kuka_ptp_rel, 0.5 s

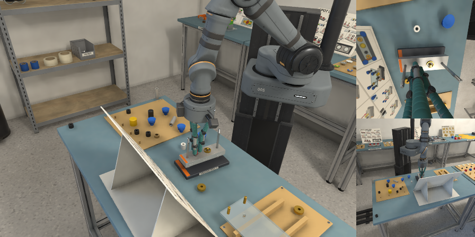R joints -25 84 40 126 -4 16 28, 360 -190 74, 0 0 -100, -100 1 0, 10. Torso joints 868. Base. Camera 1089 20 678, -79 -30 -54, -37 93 2

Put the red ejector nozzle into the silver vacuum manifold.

PTP_REL {A1 -0.16, A2 0.09, A3 1.29, A4 -0.21, A5 0.23, A6 -1.22, A7 0.42}
GRIP(21.6)
